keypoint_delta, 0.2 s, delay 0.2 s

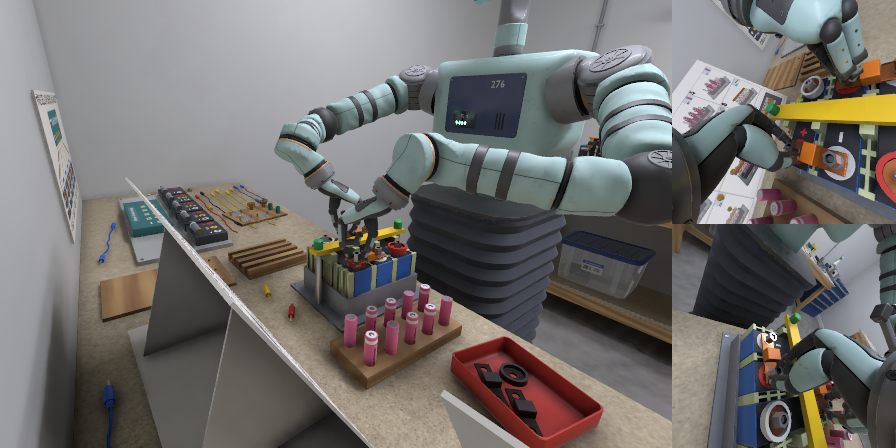R 25 254 669, 1 100 0, 100 -1 -6, 4, tips 13 28 105, 13 53 106, 5 36 61. L 43 257 553, 2 100 0, 100 -2 -6, 5, tips 12 -27 105, 13 -52 106, 5 -36 60. Base. Camera 378, 1 34 94, 100 -2 0

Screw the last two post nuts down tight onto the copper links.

R501499500503501496494501503t501513495i502487495m500501498 L502500500491500504501499497t502486495i502514495m500500499 B500500500
